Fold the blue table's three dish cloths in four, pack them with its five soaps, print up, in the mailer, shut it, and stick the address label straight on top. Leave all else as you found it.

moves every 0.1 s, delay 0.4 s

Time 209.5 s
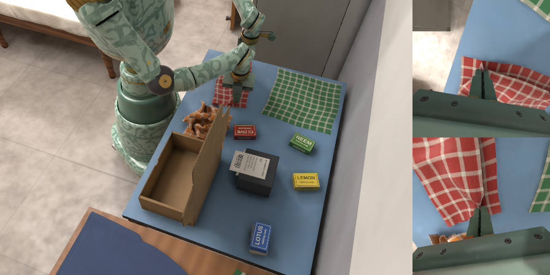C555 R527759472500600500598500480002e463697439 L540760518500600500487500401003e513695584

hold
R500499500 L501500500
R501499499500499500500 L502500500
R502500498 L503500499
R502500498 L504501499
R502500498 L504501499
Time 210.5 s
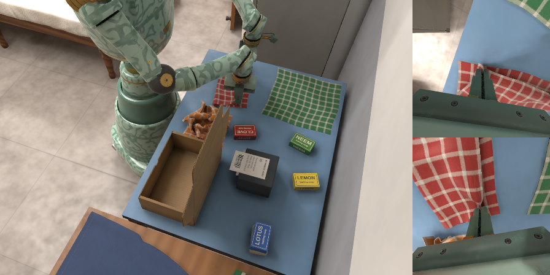C555 R528760471500600500598500481002e464697439 L542761517500600500487500401003e513695583

L500500501501500500540
R500499500 L500499500500500500535
hold
hold
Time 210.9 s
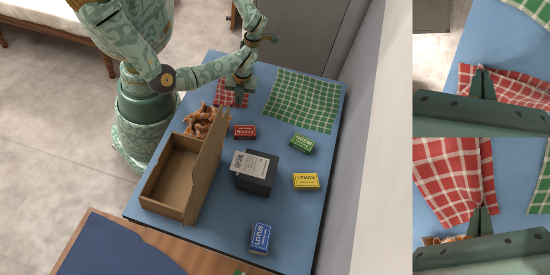C555 R529760471500600500598500481013e464697439 L542762517500600500487500401017e513695583

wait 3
R500498501 L499498500
R500495500 L500495501
R500490500 L500490502
R500485499 L501485502
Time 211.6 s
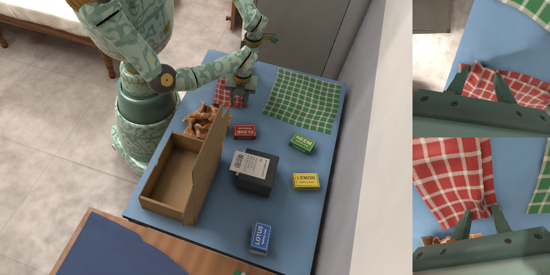C555 R529760471500600500598500481040e464697439 L542761517500600500487500401052e513695583

R499481498 L500481502
R497480497500501499500 L499481501
R491479494499502498500 L494483495501500501500
R482479490499504496500 L489487486501501501500
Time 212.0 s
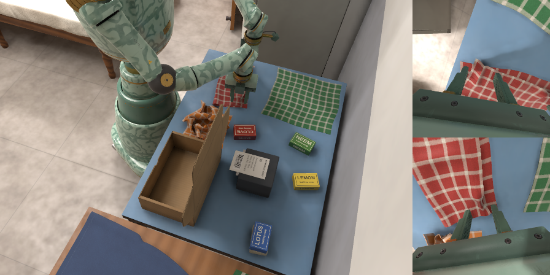C555 R529757471500600500598500481040e464696439 L542758518500600500487500401052e514694583

R474480486499505495500 L484491479500502500500
R469480483498506494500 L481493475500502500500
R468481482498506494500 L481494474500502500500
R469482483498506495500 L482495475500502500500
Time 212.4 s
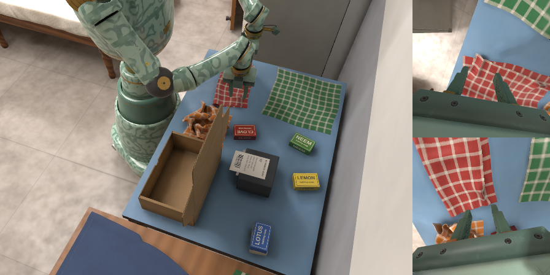C555 R526748469503600499598497479040e463695434 L541751516500600501487500401052e516692585

R474485486498505496500 L484496479
R481489490499504497500 L489497485500501500500
R489494494 L494498492
R496498498500501500500
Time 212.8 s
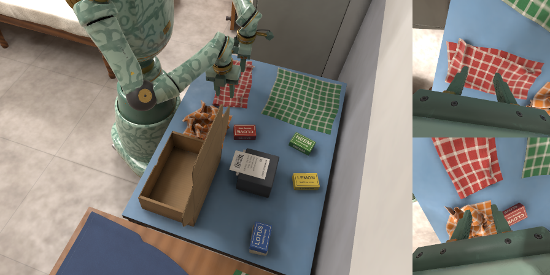C555 R512739460513599496594486470040e448695419 L532748504500600501484501401052e516692574

hold
hold
hold
L498502499500501500494
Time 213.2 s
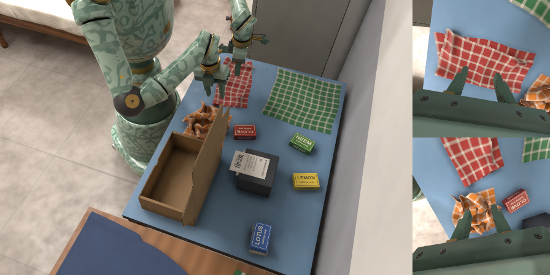C555 R506735457516599494593483466040e443693415 L529747500500600501483501401052e516692571

L496507498500503500500
L494513496499504500500
L493517494499505500500
L494520495
L497520498500502500500
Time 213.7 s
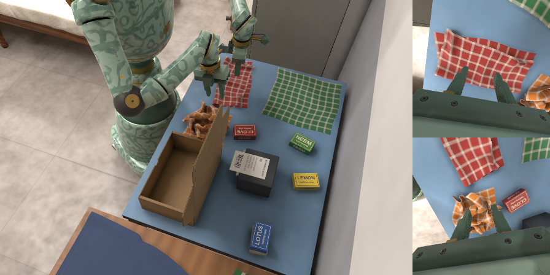C555 R506736457516599494593483466040e443693414 L529747500500600501482501402046e515692570

L499516500
L499510500
L499505500
hold
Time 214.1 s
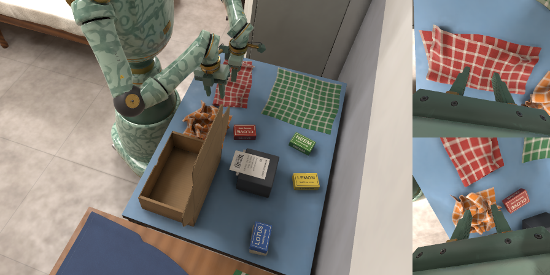C555 R506736457516599494593483466040e443693415 L526755498500600500477500403046e512695568

hold
L500499500
hold
hold
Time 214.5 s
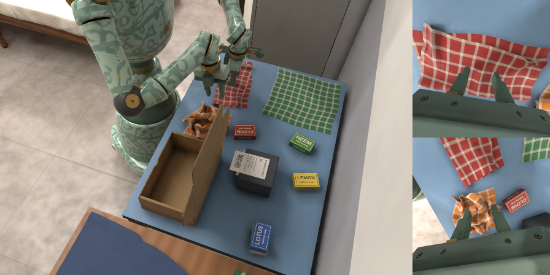C555 R506736457516599494593483466040e443693415 L526760498500600500476500403046e511696568

L500500500
L500501500
L500502500
L499503500
L499503500
L500503500
L500502501
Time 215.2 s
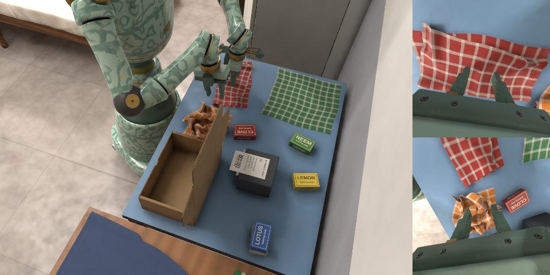C555 R506736457516599494593483466040e443693415 L526760498500600500476500403046e511696568

L500502501
L500503500
L500503500
L499502500
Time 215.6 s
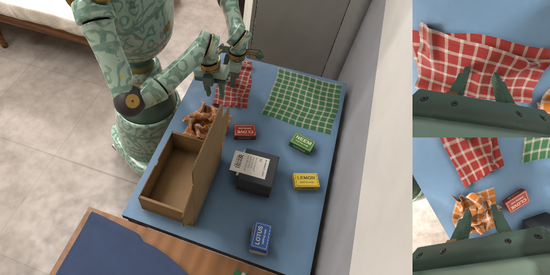C555 R506736457516599494593483466040e443693415 L526762497500600500476500403046e510697567

L499503500
hold
hold
L499503500500500500493
